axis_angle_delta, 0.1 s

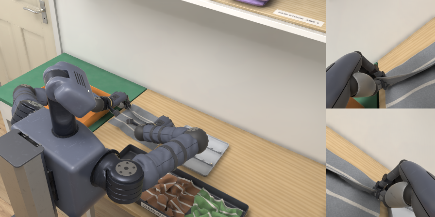R 616 19 32, 49 -1 -87, 87 -1 49, 0, tips 15 45 123, 22 52 126, 2 47 124, -12 47 121, -28 49 109. L 625 274 34, 50 -1 -87, -87 2 -50, 0, tips 16 -47 124, 22 -55 127, 4 -48 124, -12 -47 122, -28 -49 109. Camera -437 -707 1183, 64 45 -62, 61 -79 5

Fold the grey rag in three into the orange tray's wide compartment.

right position: 0.2 0.0 0.0; rotation: 0.04 -1.00 0.00 0.5; thumb: 0.5 2.9 -1.6; index: -0.3 -2.1 -1.0; middle: 0.2 -0.6 -0.4; ring: 0.0 0.0 0.0; little: 0.0 0.0 0.0
left position: 0.2 0.0 0.0; rotation: 0.04 -1.00 0.00 0.5; gripper: 0.0; thumb: 0.3 -2.9 -1.6; index: -0.3 2.4 -1.1; middle: 0.1 0.7 -0.4; ring: 0.0 0.0 0.0; little: 0.0 0.0 0.0
